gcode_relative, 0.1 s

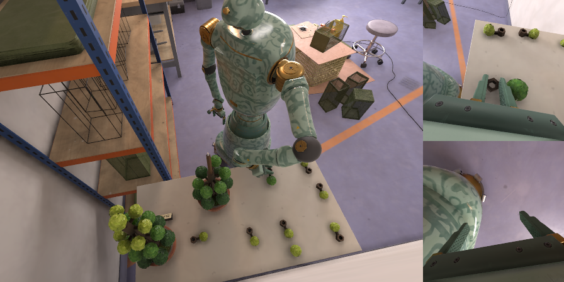R 27 -284 341, 0 1 -100, -1 -100 -1, 110. L 271 385 743, -57 45 -69, 62 78 -1, 24. Base. Camera 760 583 1715, -33 -45 -83, -76 65 -5

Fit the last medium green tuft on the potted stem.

T2 G91 G1 X5.4 Y-5.3 Z14.3 A-0.1 B-0.2 C-2.7 S16.3
